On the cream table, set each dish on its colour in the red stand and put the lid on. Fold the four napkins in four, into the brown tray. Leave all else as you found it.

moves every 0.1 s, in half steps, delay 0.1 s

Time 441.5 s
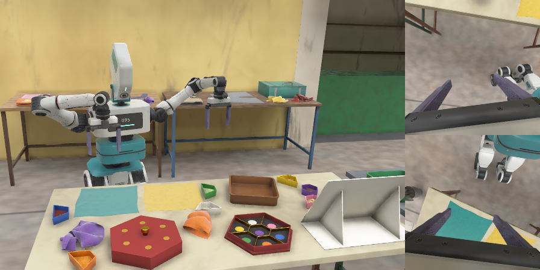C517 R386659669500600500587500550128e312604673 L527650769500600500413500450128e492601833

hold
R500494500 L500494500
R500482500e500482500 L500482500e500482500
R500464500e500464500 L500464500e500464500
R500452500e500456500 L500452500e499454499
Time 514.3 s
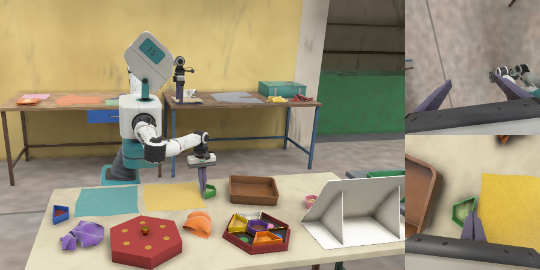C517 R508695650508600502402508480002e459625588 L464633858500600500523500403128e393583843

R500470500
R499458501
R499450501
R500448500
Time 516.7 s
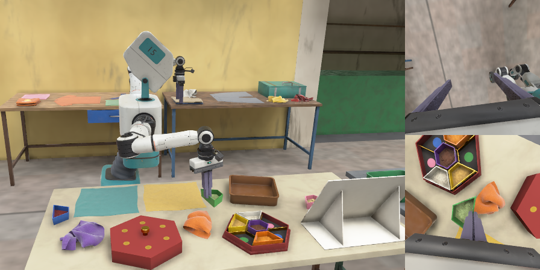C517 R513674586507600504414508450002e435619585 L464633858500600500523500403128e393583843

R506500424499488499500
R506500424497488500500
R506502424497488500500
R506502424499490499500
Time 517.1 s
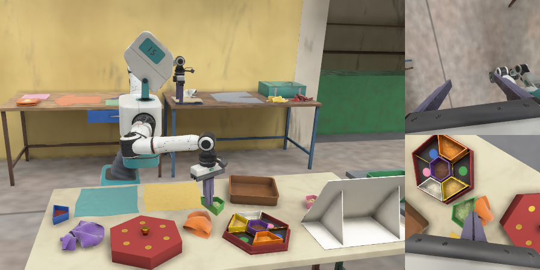C517 R514674569506600505419508442002e439619585 L464633858500600500523500403128e393583843

R507500422499490499500
R506500424497488500500
R506500427497488500500
R505500432497490500500
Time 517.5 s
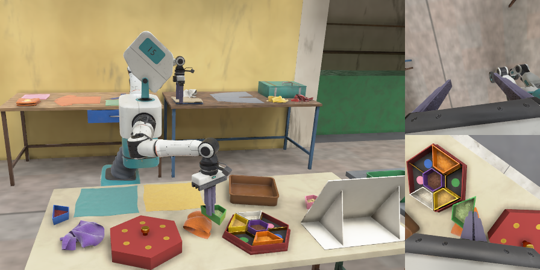C517 R515674553506600505424508436002e448620585 L464633858500600500523500403128e393583843

R503500451497494500500
R503500470499496499500
R502498485500498500500
hold
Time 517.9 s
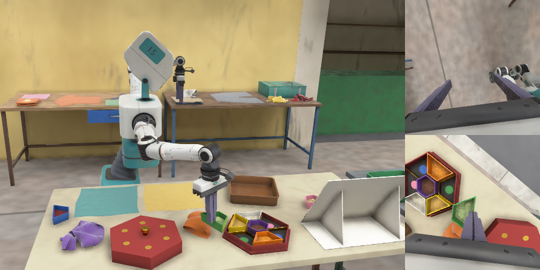C517 R516674543506600506427508432002e455622587 L464633858500600500523500403128e393583843

hold
hold
B501500500
B510500500
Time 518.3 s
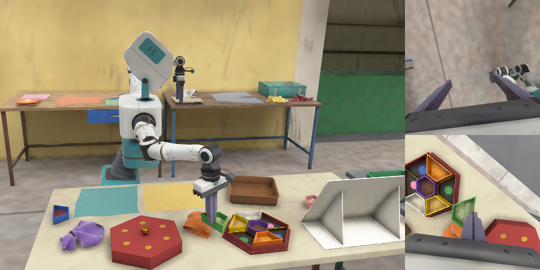C517 R516674543506600505427508432002e456622587 L464633858500600500523500403128e393583843

B524500500
B539500500
B548500501
B548500501
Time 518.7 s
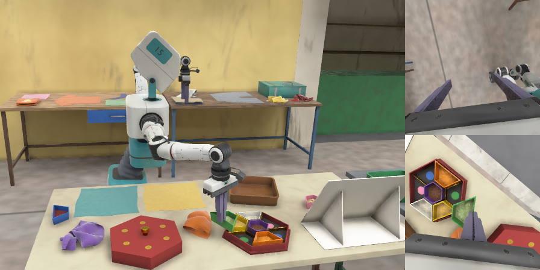C517 R531674546506600505427508432002e471622590 L479633861500600500523500403128e407583847

B541500500
B528500500
B512500500
hold
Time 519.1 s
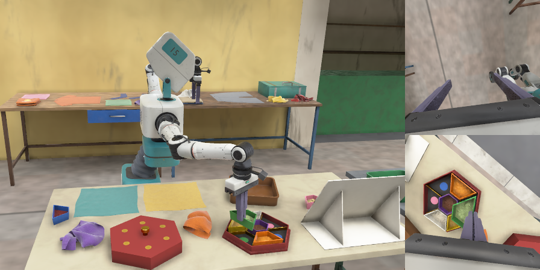C517 R544674550505600505427508432002e484622593 L492633864500600500523500403128e420583850

hold
hold
hold
hold
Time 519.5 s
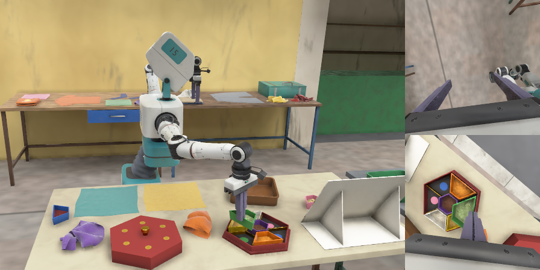C517 R543674549506600505427508432002e483622593 L491633864500600500523500403128e419583849

hold
R500504500
R500512500
R500520500
R500528500
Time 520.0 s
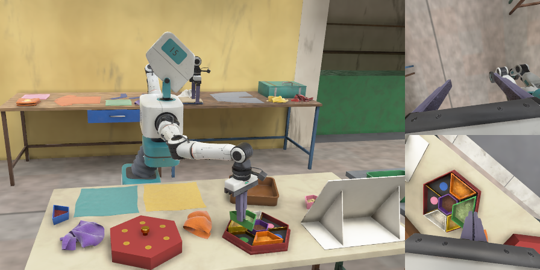C517 R543676549506600505427508432002e482622593 L491633864500600500523500403128e419583849

R500530500
R500530500
R500522500500498500500
R500514500
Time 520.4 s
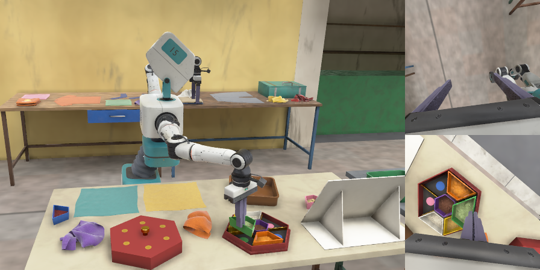C517 R543683549506600505427508432002e481622593 L491633864500600500523500403128e419583849

hold
hold
R500500500
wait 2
R500502500
R500506500
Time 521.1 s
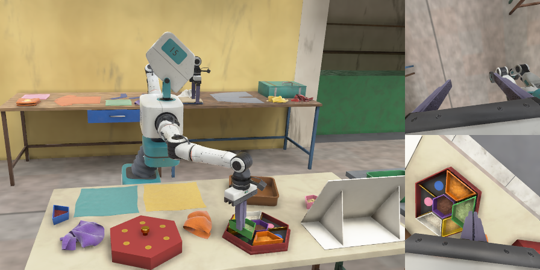C517 R543684549506600505427508432002e481622593 L491633864500600500523500403128e419583849

R500512500
R500516500
R500518500501502499500
R500518500
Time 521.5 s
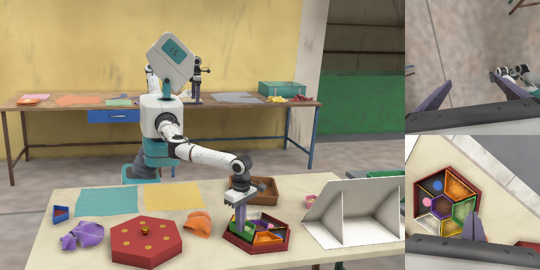C517 R544687549506600506427508432002e481622593 L491633864500600500523500403128e419583849

R500518500
R500516500
R500516500
R500514500
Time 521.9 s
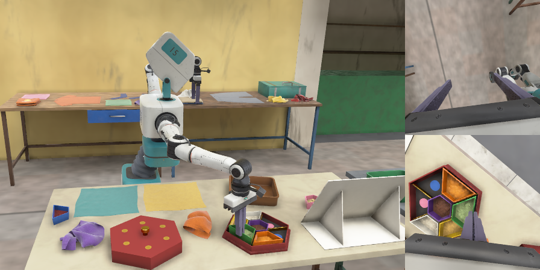C517 R543691549506600506427509432002e481622593 L491633864500600500523500403128e419583849

R500510500
R500506500
hold
R500500500
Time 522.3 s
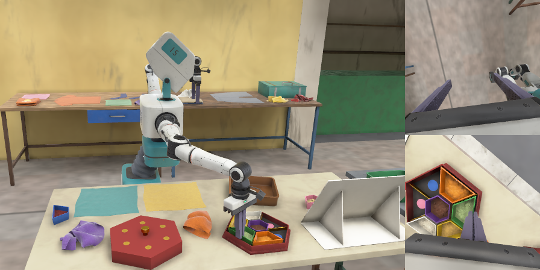C517 R543693549506600506427509432002e481622593 L491633864500600500523500403128e419583849

hold
hold
R500500500500500500511
hold
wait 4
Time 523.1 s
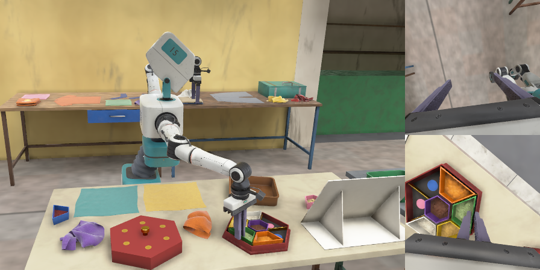C517 R543693549506600506427509432013e481622593 L491633864500600500523500403128e419583849

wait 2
R500492500
R500482500
R500468500
R499458501
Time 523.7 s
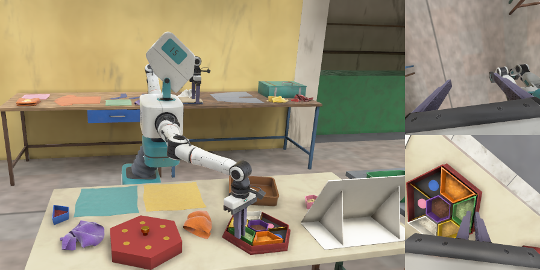C517 R543690549506600506427509432013e481622593 L491633864500600500523500403128e419583849

R496452501500498500500
R490454504500496500503
R473462512500492500500
R451474521500486500506
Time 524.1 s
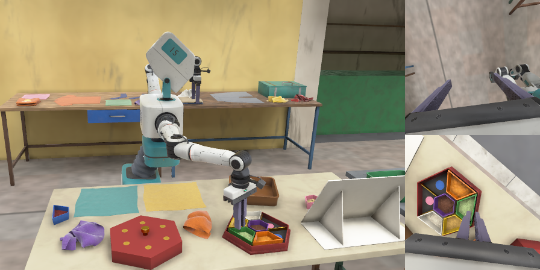C517 R542680550506600506429509431013e477620592 L491633864500600500523500403128e419583849

R428486528500482500500e408480492
R414494536500478500500
R408498539500474500500
R407498540501474501505
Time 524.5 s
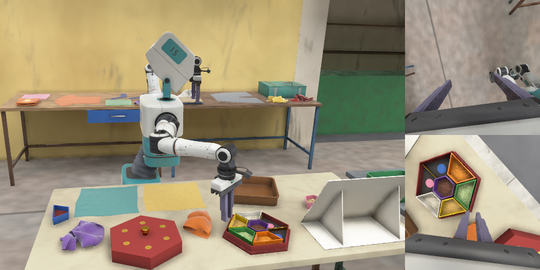C517 R525677557506600505440508421019e455615592 L491633864500600500523500403128e419583849

R409498541503474500500
R409498538503474500503e411498525
R412498535501476501500e420502528
R421498532501478501500e430498530
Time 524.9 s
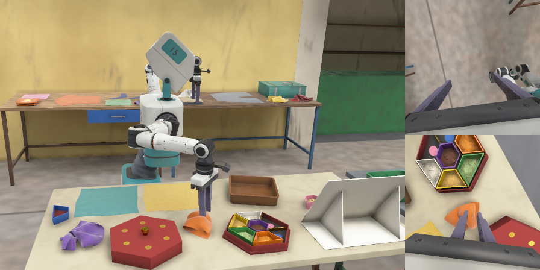C517 R505677565504600506456508411027e434614598 L491633864500600500523500403128e419583849

R440500526501484501500e447502525
R464500517501490501500e468502516
R483500508
hold
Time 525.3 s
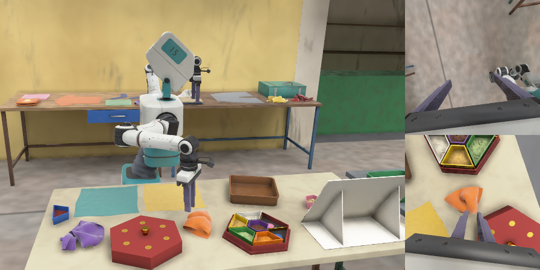C517 R494677570503600507466507406027e426614602 L491633864500600500523500403128e419583850

hold
hold
hold
B500500497
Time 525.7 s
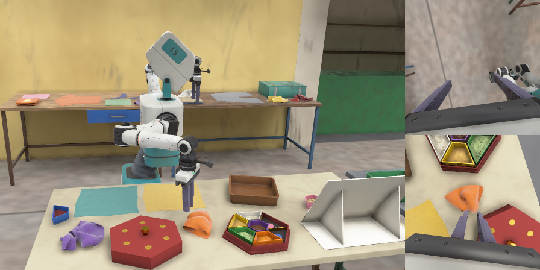C517 R494677570503600507466508406027e426614602 L491633864500600500523500403128e419583850

B500500494
B500500491
B500500489
B500500487
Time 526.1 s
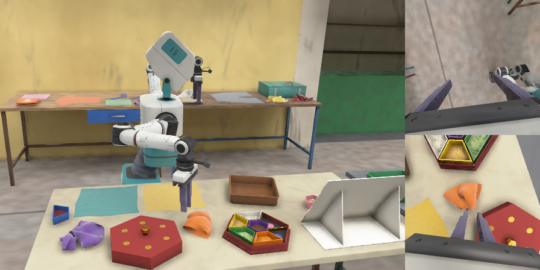C517 R490677568503600507463508407027e423614602 L495633863500600500520500402128e423583850

B500500485
B500500484
B500500484
B500500484
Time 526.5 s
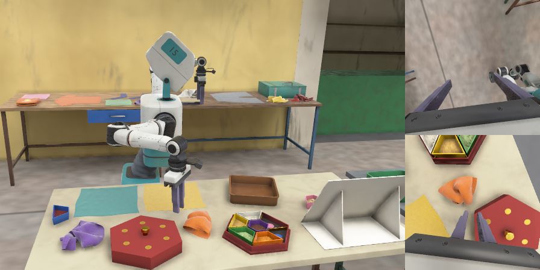C517 R482677566503600507459508409027e417614603 L501633860500600500516500401128e429583851

B500500485
B500500486
B500500488
B500500491
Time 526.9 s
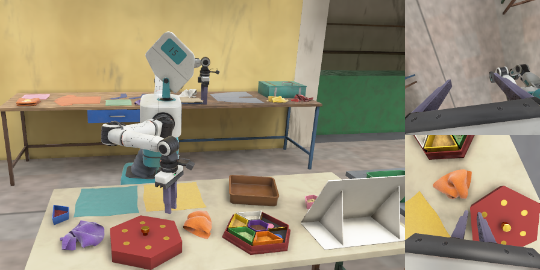C517 R476677564504600507455508411027e412614604 L507633857500600500511500401128e434583851

B500500494
B500500496
hold
hold
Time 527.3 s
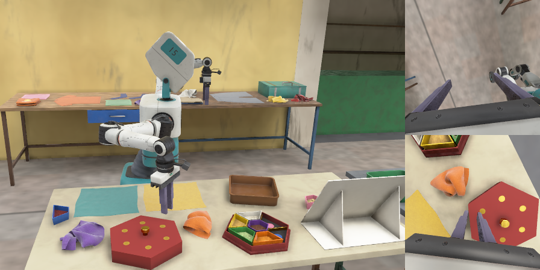C517 R473677564504600507454508412027e410614604 L509633856500600500510500401128e436583851

hold
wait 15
B497500498
B485500493
B469500486
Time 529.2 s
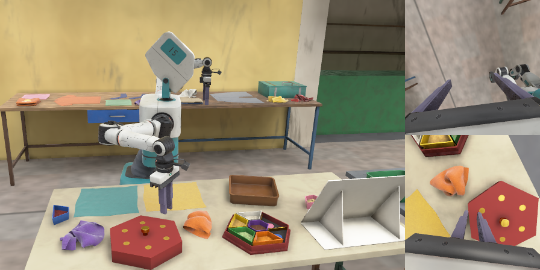C517 R470677563503600507453507412027e407614604 L508633855500600500509500400128e434583851

B456501480
B451501477
L500500500 B454501479
R500500500 B465501484
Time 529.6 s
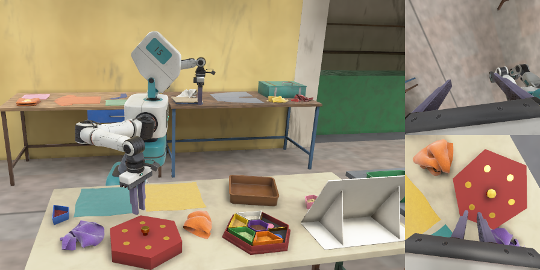C517 R439677560504600506447508415027e380614605 L495633849500600500503500400128e423583849

R503500500 B481500491
B493500493
B494500484
R500500500 B487501468
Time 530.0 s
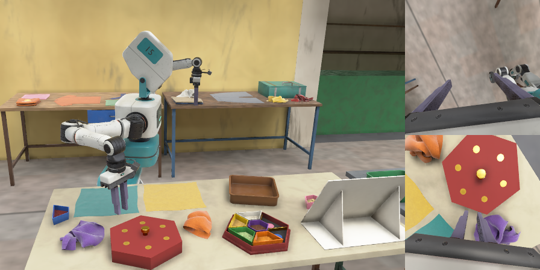C517 R428677560504600506445507417027e369614606 L495633846500600500499500400128e421583849

R493500498 L497498500 B479501453
R494500500 L499498499 B473501442
R497500500 B469501435
B468502433
